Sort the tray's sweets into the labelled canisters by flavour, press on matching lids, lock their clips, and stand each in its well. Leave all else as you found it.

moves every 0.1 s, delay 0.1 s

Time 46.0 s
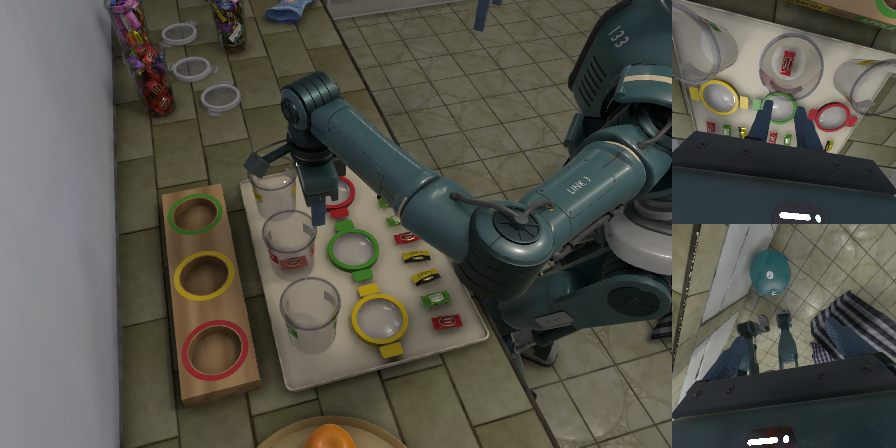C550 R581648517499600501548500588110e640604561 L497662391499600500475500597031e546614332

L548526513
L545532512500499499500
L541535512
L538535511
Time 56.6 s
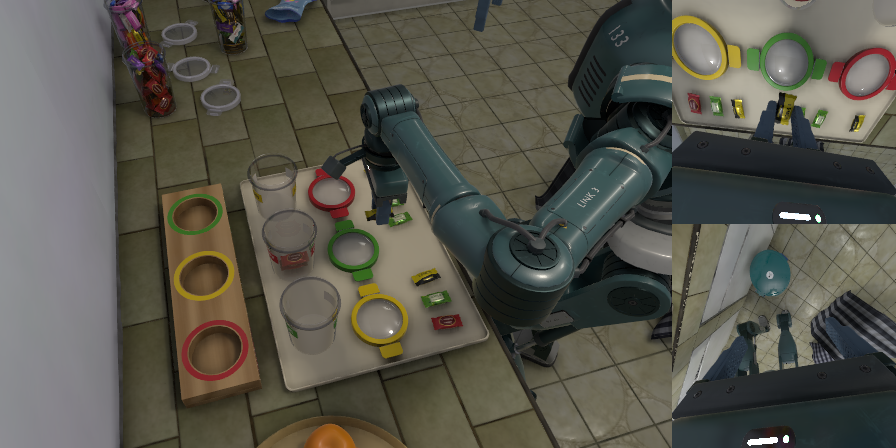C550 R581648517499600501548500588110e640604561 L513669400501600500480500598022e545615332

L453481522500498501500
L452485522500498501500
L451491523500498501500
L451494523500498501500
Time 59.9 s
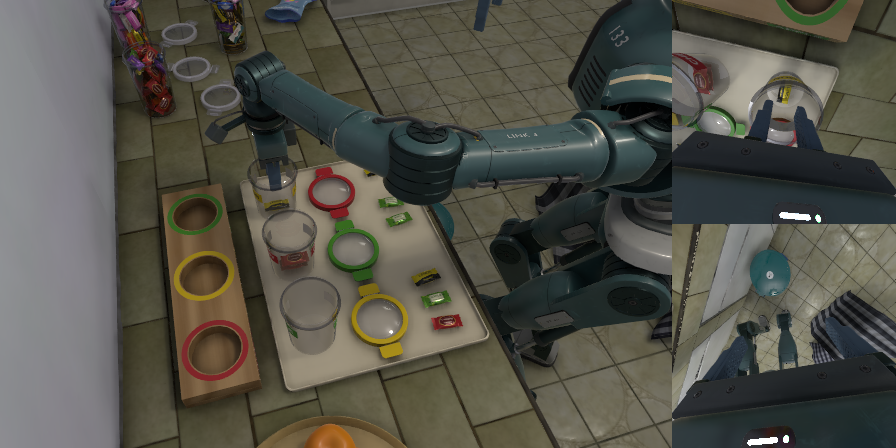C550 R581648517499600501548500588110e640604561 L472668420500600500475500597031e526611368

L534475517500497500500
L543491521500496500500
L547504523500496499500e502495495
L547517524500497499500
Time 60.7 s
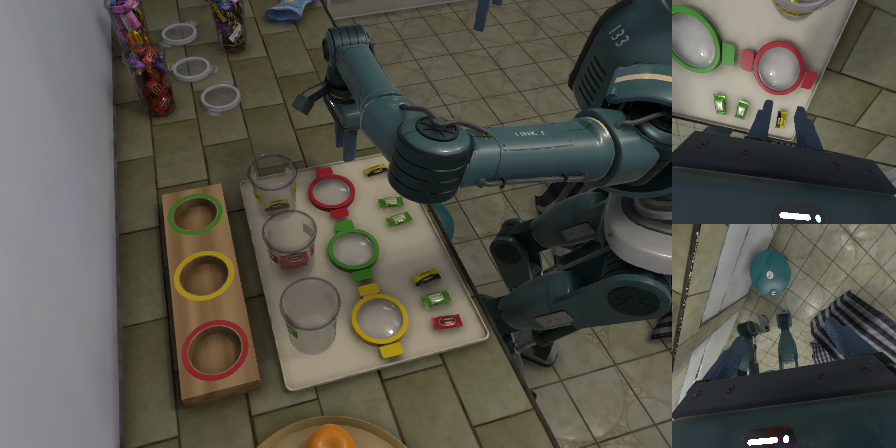C550 R581648517499600501548500588110e640604561 L508675438500600500466500594031e527611366

L532532516500497500500
L525525512500497499500
L517517508e498503508
L508508505
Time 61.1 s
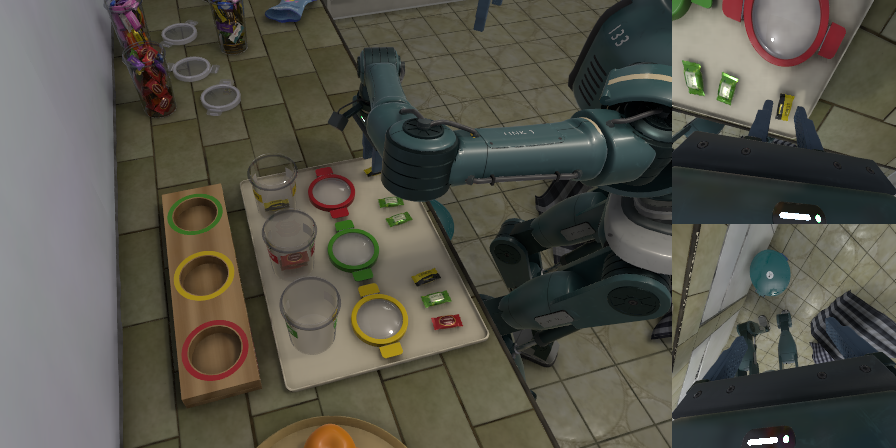C550 R581648517499600501548500588110e640604561 L519686444500600499462501592031e525614371

hold
L500500500
hold
L500501500500500500504
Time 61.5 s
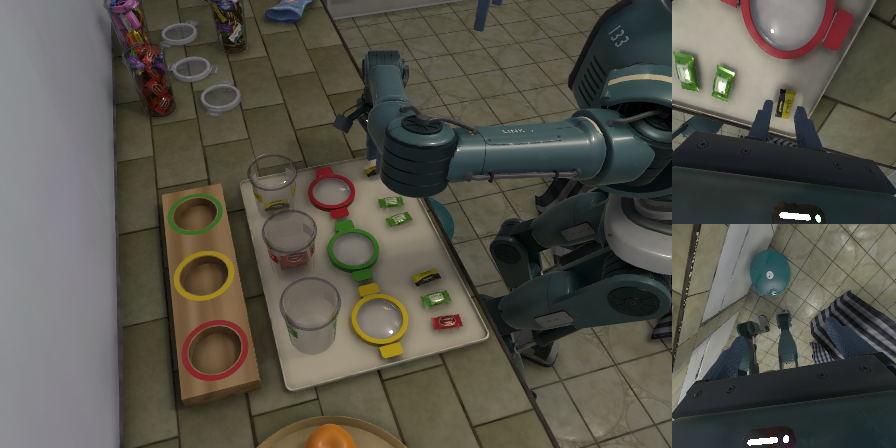C550 R581648517499600501548500588110e640604561 L520687444500600500462501592031e525614372

L500505500
L500510500
L500512500500499500500
L501510500
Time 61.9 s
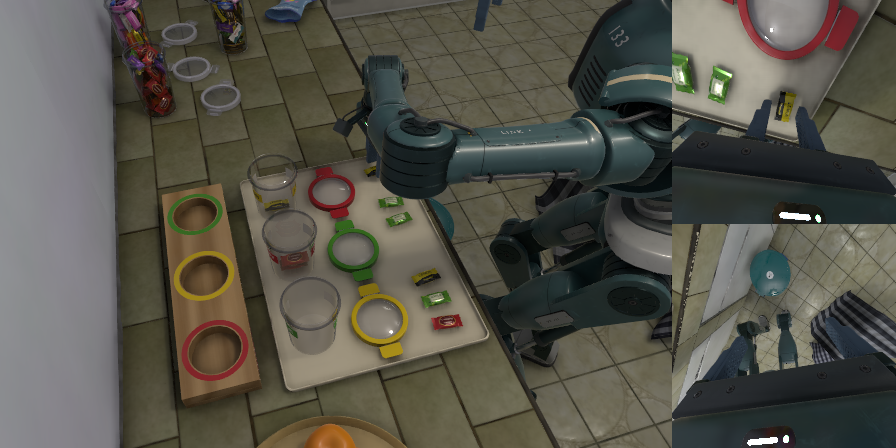C550 R581648517499600501548500588110e640604561 L520690444500600499461501592035e525616372

L501505500
L500502500
hold
hold
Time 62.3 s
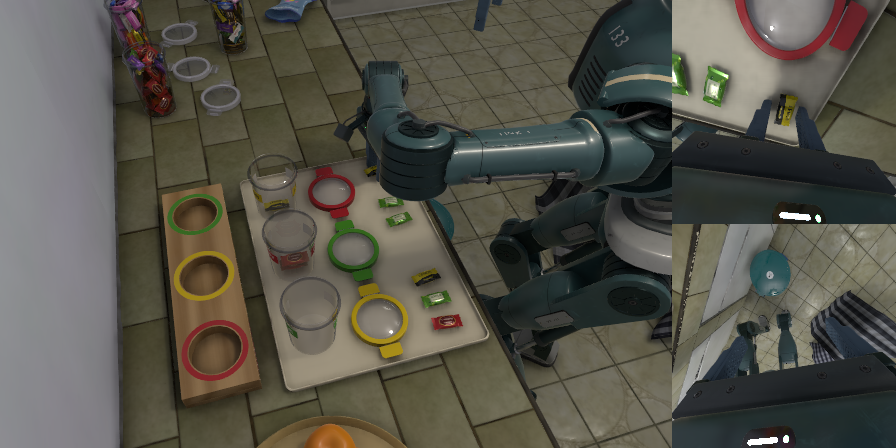C550 R581648517499600501548500588110e640604561 L520692444500600500461501592035e525616372

L500500500500500500482
hold
hold
hold
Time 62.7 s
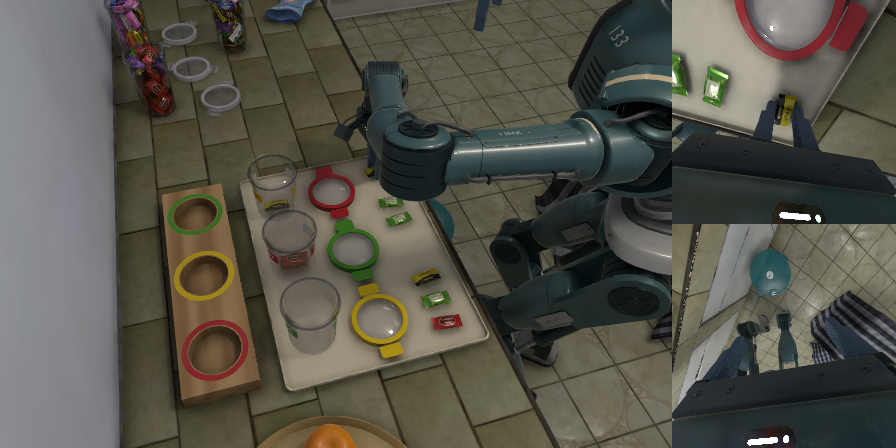C550 R581648517499600501548500588110e640604561 L520692444500600500461501592023e525616372

L500498500
L499486500
L495473498500500500492
L485465493500501500500
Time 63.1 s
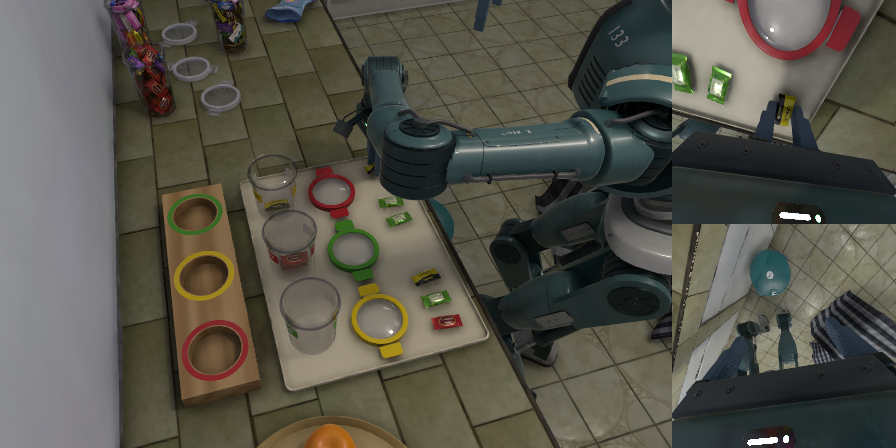C550 R581648517499600501548500588110e640604561 L519686444500600500461500592022e525614371

L475463487500503500500
L467464484500504500500
L462468481500504500500
L459473480500503500500
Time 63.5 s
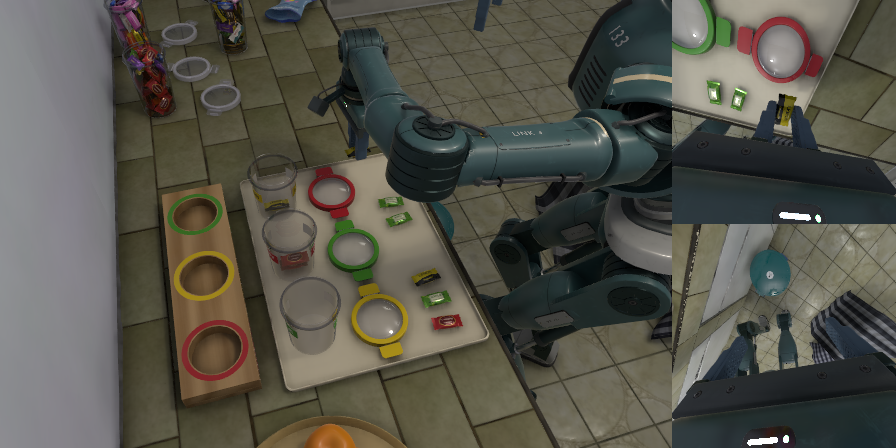C550 R581648517499600501548500588110e640604561 L505670437500600500466500594022e527609365

L457477479500504500500e503492495
L455482478500504500500
L455487477499504501500
L456493478499504501500
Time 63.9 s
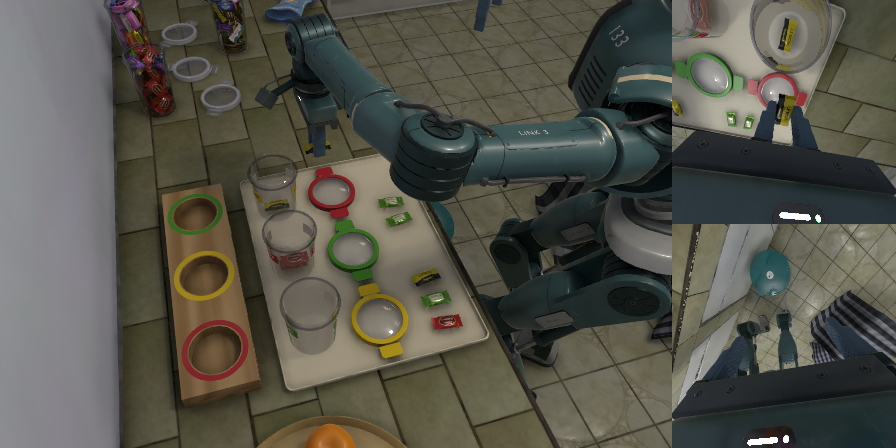C550 R581648517499600501548500588110e640604561 L486662427501600500471500596022e528607365

L460497480500503500500
L469499485500502500500
L479500490500502501500
L489500495
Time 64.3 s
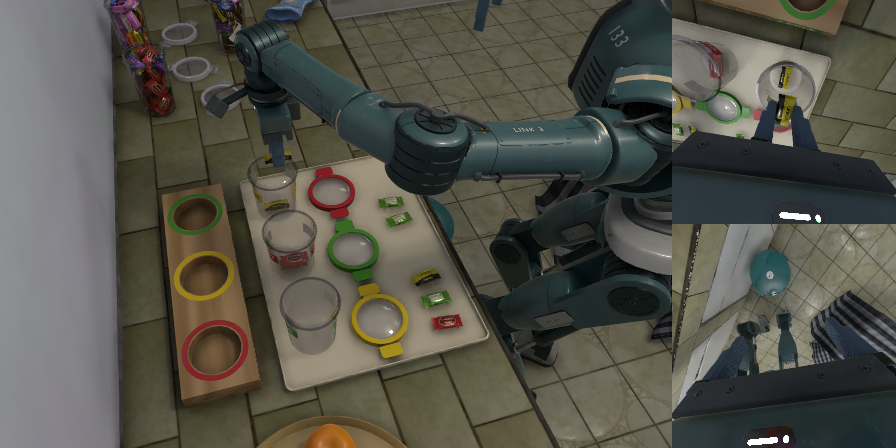C550 R581648517499600501548500588110e640604561 L472661420501600500475500597022e526608369

hold
hold
hold
L500509500
L500520500
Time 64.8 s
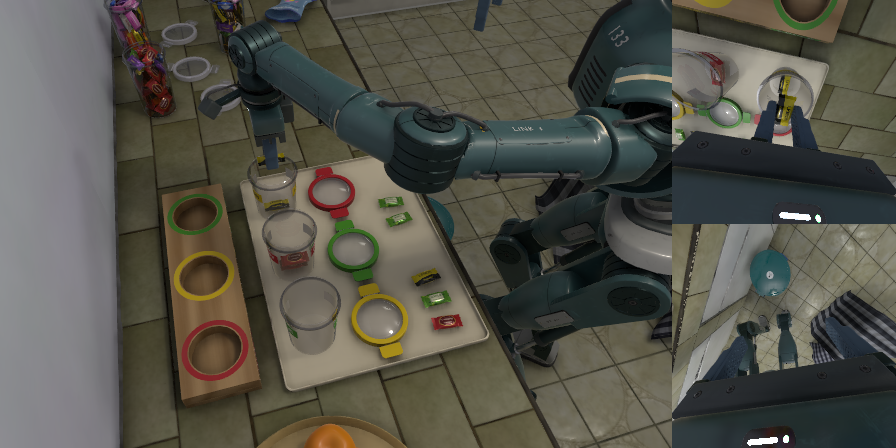C550 R581648517499600501548500588110e640604561 L471661420500600500476500597022e526609369

L500532500
L500537500
L501536500
L501531500
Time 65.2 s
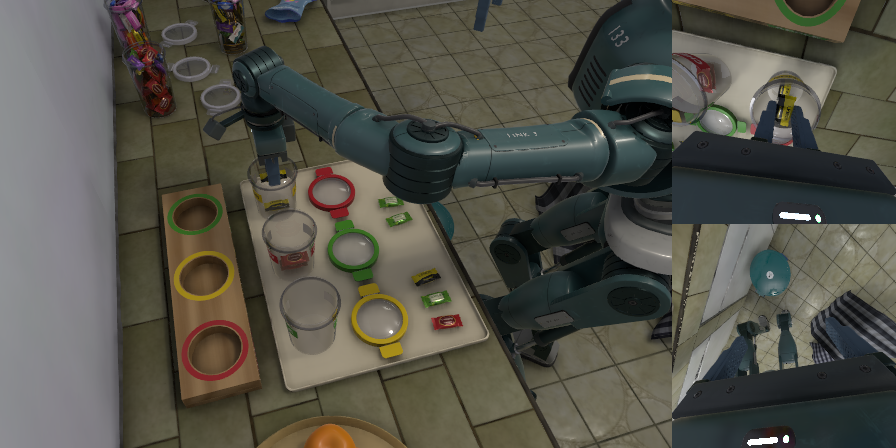C550 R581648517499600501548500588110e640604561 L471675420500600500475500597022e526615369

L500524500
L500516500e499504502
L500508500e499500502
hold
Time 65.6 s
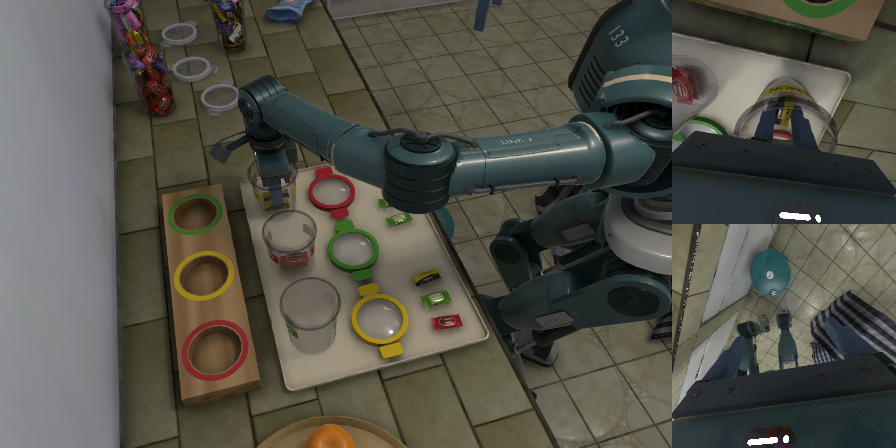C550 R581648517499600501548500588110e640604561 L471685420500600500475500597022e525618369

hold
hold
L500500500500500500510
L500500500500500500509
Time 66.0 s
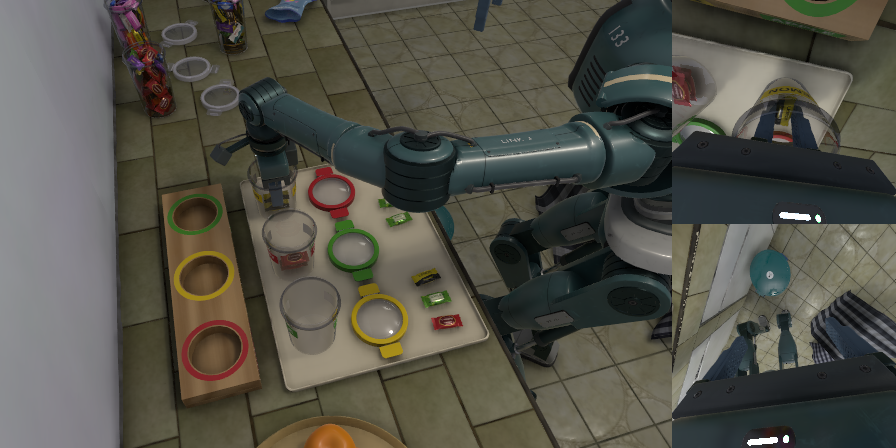C550 R581648517499600501548500588110e640604561 L471685420500600500475500597026e525618369

hold
hold
L500493500
L500482500
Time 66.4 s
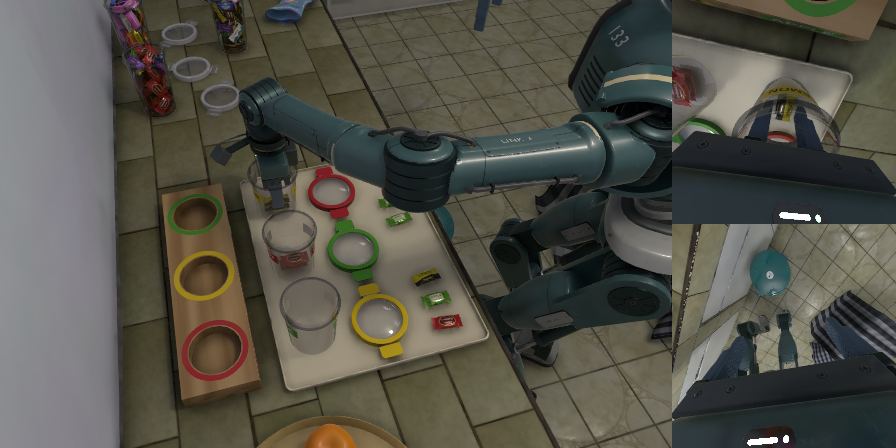C550 R581648517499600501548500588110e640604561 L471684420500600500475500597031e525617369

L500469500
L500458500
L507456501
L520461501500501500500
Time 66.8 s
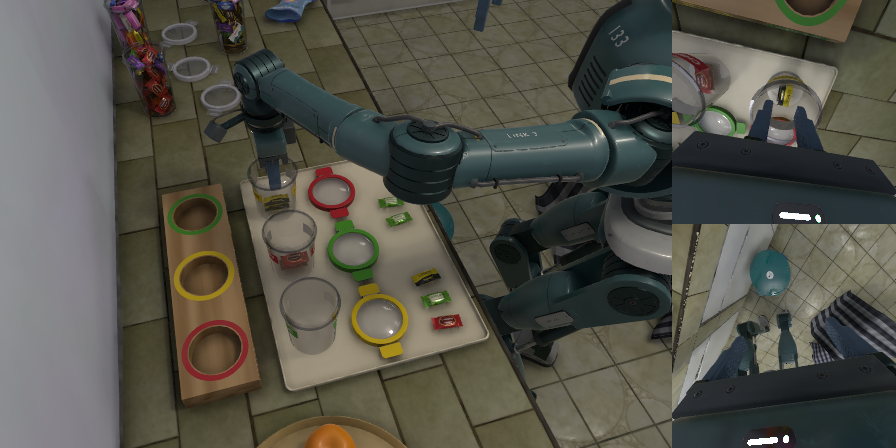C550 R581648517499600501548500588110e640604561 L473667420500600500476500597031e526611367

L533475501
L542490502499502500500
L547504502e509497477
L548512502500502499500
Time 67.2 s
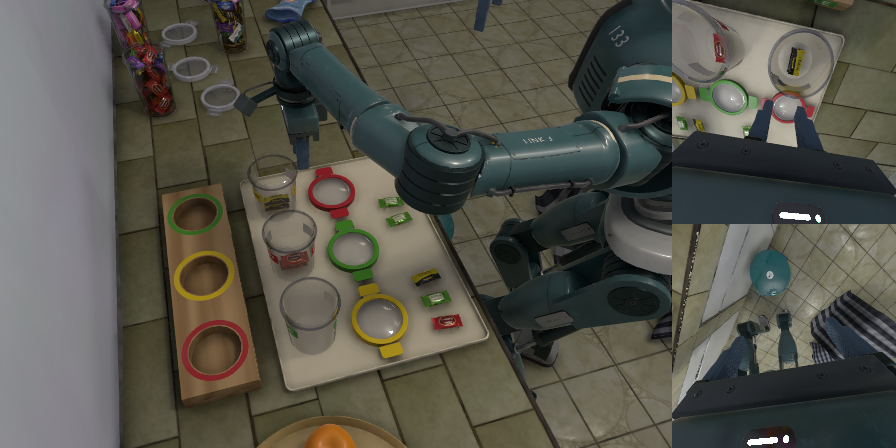C550 R581648517499600501548500588110e640604561 L490662421499600499478500598031e530608358

L546519502501503499500
L543525502
L541530502500502499500
L539532502500502499500
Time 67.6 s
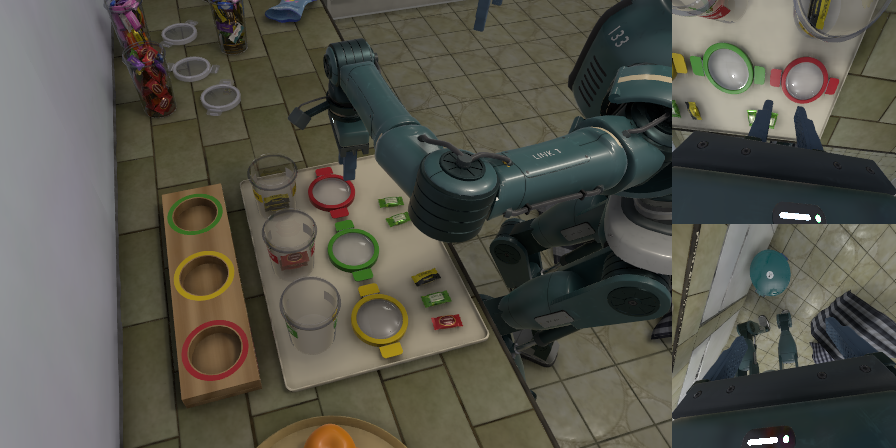C550 R581648517499600501548500588110e640604561 L509672422500600500481500598031e533611351

L537531501500502499500
L534529501500502500500
L527524501500502500500e500504499
L519517501
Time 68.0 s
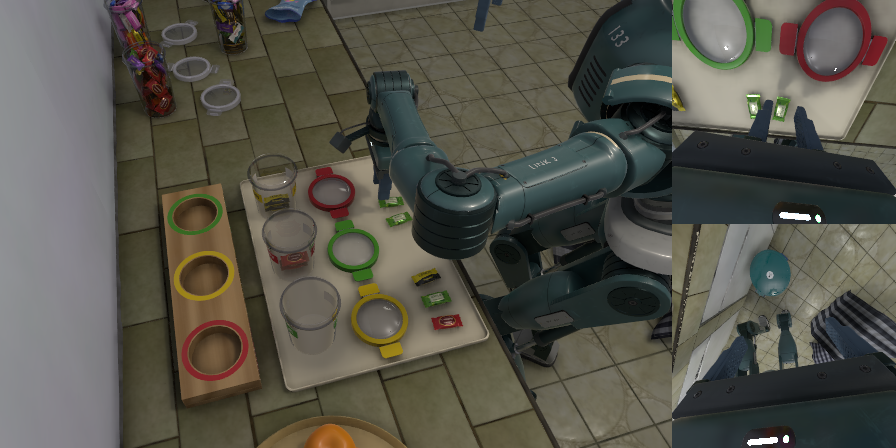C550 R581648517499600501548500588110e640604561 L523684422500600500484500599031e533615349

L512509501
L505504500
hold
L500500500
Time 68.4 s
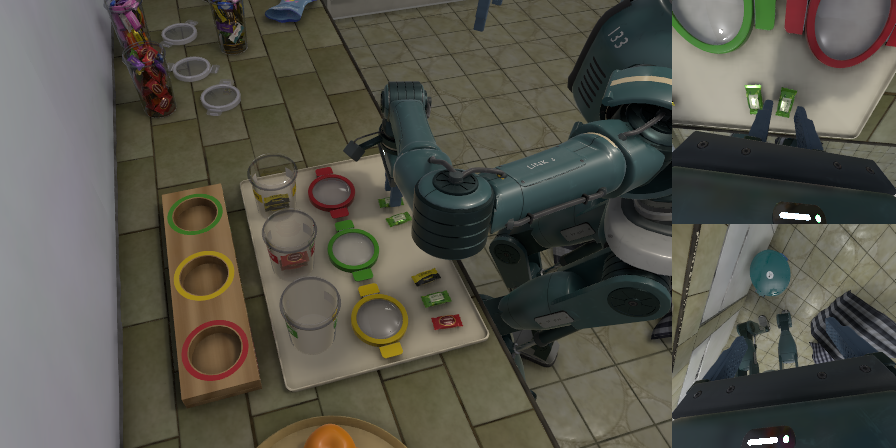C550 R581648517499600501548500588110e640604561 L526687422500600500485500599031e533615350

hold
L500503500500501500504
L500509500500500500500
L500512500
L499511500
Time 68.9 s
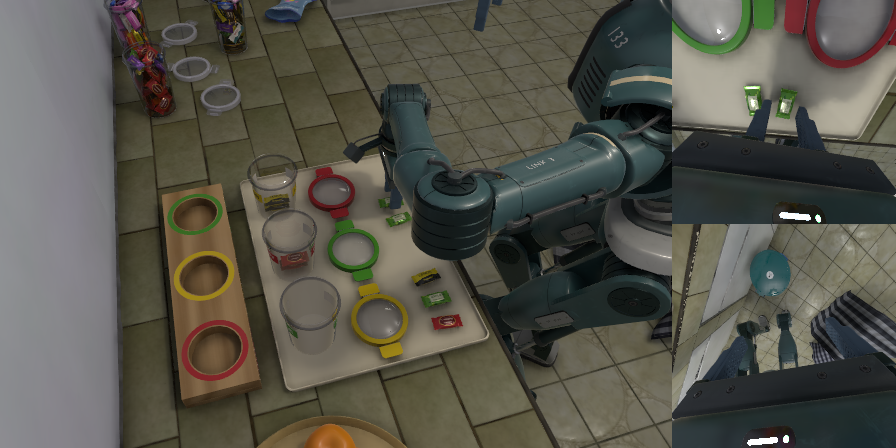C550 R581648517499600501548500588110e640605561 L526689422500600500484500599035e532617350

L499507500
L500503500
hold
hold
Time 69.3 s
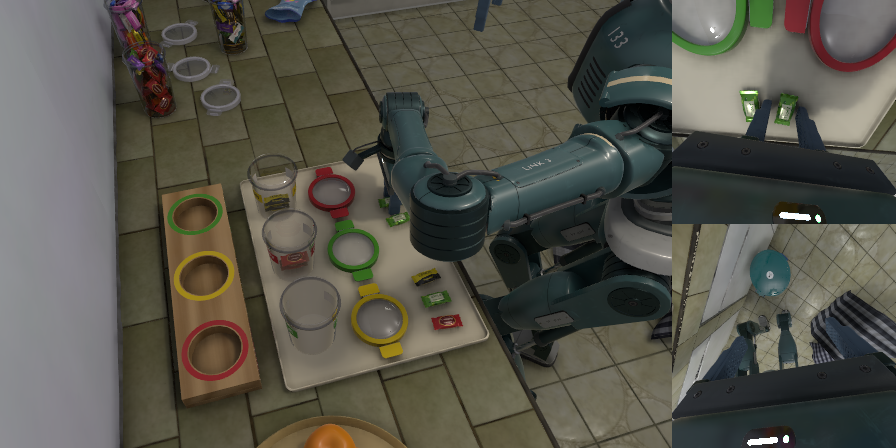C550 R581648517499600501548500588110e640605561 L526692422500600500484500599035e532617350

hold
L500500500500500500482
hold
hold
hold
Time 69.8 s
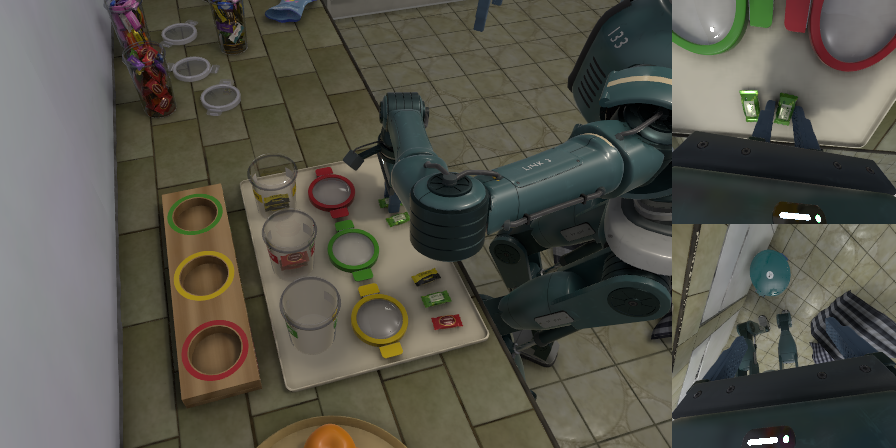C550 R581648517499600501548500588110e640605561 L526692423500600500484500599023e532617350

hold
L500500500500500500492
L499493499
L498480498
L495470490500499500500
